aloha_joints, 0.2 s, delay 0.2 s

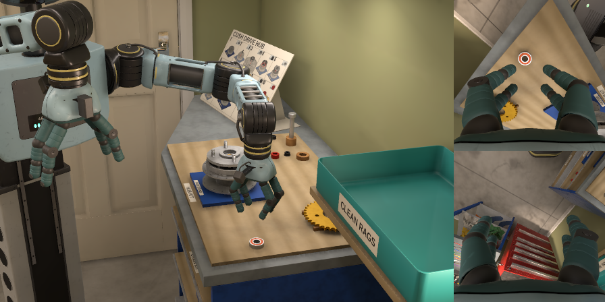R joints 132 17 -126 50 -47 102 114, 561 -192 372, 0 0 -100, 0 100 0, 112, tips 19 -66 131, 19 66 131, -19 66 131, -19 -66 131. L joints 80 45 -78 84 -98 95 -127, 537 250 106, -2 1 -100, -96 -27 1, 40, tips 19 28 131, 19 -28 131, -19 -28 131, -19 28 131. Torso joints 716. Base. Camera 1361 -612 785, -66 62 -41, 68 73 0
[1.388, 0.793, -1.357, 1.469, -1.705, 1.653, -2.212, 0.36, 0.019, 0.028, 0.131, 0.019, -0.028, 0.131, -0.019, -0.028, 0.131, -0.019, 0.028, 0.131, 2.307, 0.294, -2.199, 0.864, -0.820, 1.777, 1.993, 1.00, 0.019, -0.066, 0.131, 0.019, 0.066, 0.131, -0.019, 0.066, 0.131, -0.019, -0.066, 0.131, 0.716, 0.000, 0.000, 0.000]

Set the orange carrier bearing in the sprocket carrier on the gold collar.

[1.310, 0.738, -1.392, 1.389, -1.763, 1.533, -2.234, 0.37, 0.019, 0.029, 0.131, 0.019, -0.029, 0.131, -0.019, -0.029, 0.131, -0.019, 0.029, 0.131, 2.307, 0.294, -2.198, 0.864, -0.819, 1.778, 1.992, 1.00, 0.019, -0.066, 0.131, 0.019, 0.066, 0.131, -0.019, 0.066, 0.131, -0.019, -0.066, 0.131, 0.716, 0.000, 0.000, 0.000]
